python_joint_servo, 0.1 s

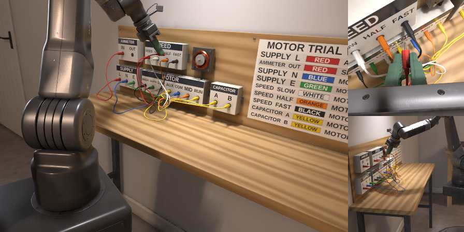R joints -53 28 78 -35 61 75, 528 352 1085, 56 -9 -82, -15 -99 0, 11. Torso joints 396. Base. Camera -32 -545 1187, 55 76 -34, 82 -57 5
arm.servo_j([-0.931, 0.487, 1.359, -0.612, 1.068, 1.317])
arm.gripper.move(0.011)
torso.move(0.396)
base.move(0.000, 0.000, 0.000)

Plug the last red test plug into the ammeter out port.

arm.servo_j([-0.996, 0.537, 1.276, -0.594, 1.075, 1.259])
arm.gripper.move(0.000)
